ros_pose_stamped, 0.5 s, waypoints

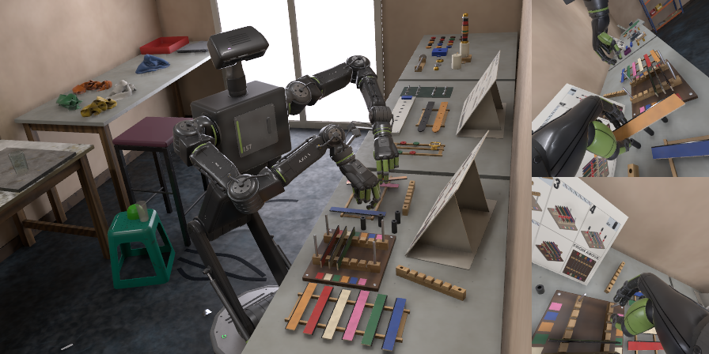R 509 73 211, -8 0 -100, 98 20 -8, 20, tips 15 29 124, 24 64 125, 7 64 126, -10 41 65, -22 40 59. L 378 292 155, 17 -13 -98, -72 66 -21, 25, tips 15 -26 125, 24 -65 126, 6 -66 126, -10 -41 61, -22 -40 55. Base. Camera 1526 -943 1051, -74 50 -45, 60 79 -13
right_pose: {position: {x: 0.5085, y: 0.0734, z: 0.2109}, orientation: {x: -0.633, y: -0.773, z: 0.026, w: 0.028}}
right_gripper: {position: 0.0199}
right_thumb: {thumb_x: 0.0149, thumb_y: 0.0293, thumb_z: 0.1240}
right_index: {index_x: 0.0236, index_y: 0.0640, index_z: 0.1254}
right_middle: {middle_x: 0.0067, middle_y: 0.0645, middle_z: 0.1256}
right_ring: {ring_x: -0.0100, ring_y: 0.0409, ring_z: 0.0652}
right_little: {little_x: -0.0216, little_y: 0.0397, little_z: 0.0587}
left_pose: {position: {x: 0.3782, y: 0.2922, z: 0.1553}, orientation: {x: -0.403, y: 0.909, z: -0.092, w: 0.050}}
left_gripper: {position: 0.0246}
left_thumb: {thumb_x: 0.0145, thumb_y: -0.0261, thumb_z: 0.1249}
left_index: {index_x: 0.0237, index_y: -0.0653, index_z: 0.1258}
left_middle: {middle_x: 0.0059, middle_y: -0.0661, middle_z: 0.1256}
left_ring: {ring_x: -0.0102, ring_y: -0.0407, ring_z: 0.0613}
left_little: {little_x: -0.0217, little_y: -0.0404, little_z: 0.0553}
base: {forward: 0.0000, left: 0.0000, turn_left: 0.000}

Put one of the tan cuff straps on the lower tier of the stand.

right_pose: {position: {x: 0.5290, y: 0.1021, z: 0.2727}, orientation: {x: -0.706, y: -0.705, z: 0.050, w: 0.046}}
right_gripper: {position: 0.0198}
right_thumb: {thumb_x: 0.0149, thumb_y: 0.0290, thumb_z: 0.1241}
right_index: {index_x: 0.0235, index_y: 0.0633, index_z: 0.1256}
right_ring: {ring_x: -0.0100, ring_y: 0.0400, ring_z: 0.0655}
right_little: {little_x: -0.0216, little_y: 0.0387, little_z: 0.0597}
left_pose: {position: {x: 0.4469, y: 0.2209, z: 0.1935}, orientation: {x: -0.480, y: 0.840, z: -0.199, w: 0.159}}
left_gripper: {position: 0.0099}
left_thumb: {thumb_x: 0.0152, thumb_y: -0.0327, thumb_z: 0.1237}
left_index: {index_x: 0.0238, index_y: -0.0620, index_z: 0.1249}
left_middle: {middle_x: 0.0058, middle_y: -0.0639, middle_z: 0.1250}
left_ring: {ring_x: -0.0104, ring_y: -0.0409, ring_z: 0.0613}
left_little: {little_x: -0.0213, little_y: -0.0404, little_z: 0.0553}
